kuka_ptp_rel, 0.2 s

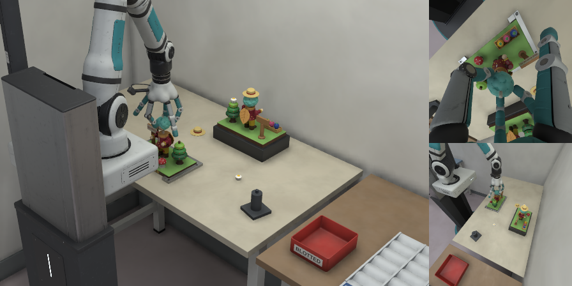R joints -22 13 131 0 35 24, 416 148 152, 0 0 -100, 100 -3 0, 50, tips 0 -32 146, 100 -33 140, 19 27 146, -20 26 147, -97 -32 142. Torso joints 710. Base. Camera -848 -1222 1176, 64 57 -51, 67 -74 2

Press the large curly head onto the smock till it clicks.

PTP_REL {A1 -0.02, A2 0.38, A3 0.01, A4 0.00, A5 -0.40, A6 0.02}
GRIP(34.7)
